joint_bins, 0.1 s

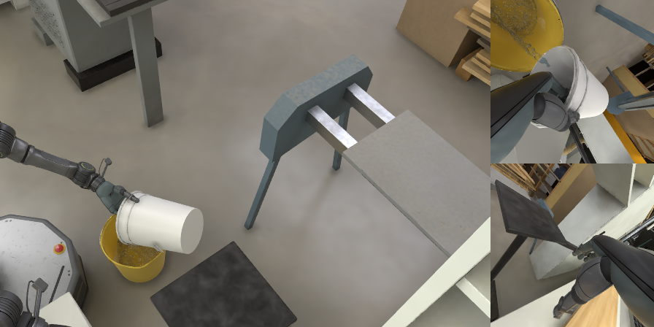R joints 43 46 122 29 -104 24, 679 -407 1068, 33 -18 -93, 94 -2 34, 114, tips 18 -13 147, 25 124 148, 5 125 149, -15 125 145, -33 123 122. L joints -11 8 66 131 -37 47, 500 281 516, 82 -37 44, -40 18 90, 0, tips 18 -46 147, 26 -62 149, 6 -61 149, -15 -60 144, -33 -72 129. Torso joints 635. Camera 916 -605 2131, -2 57 -82, 99 12 6

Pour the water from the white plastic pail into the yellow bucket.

128 128 128 128 128 128 255 128 128 128 128 128 128 128 128 128 128 128 128 128 128 128 128 128 128 128 128 128 1 128 128 128 128 128 128 128 128 128 128 128 128 128 128 128 128
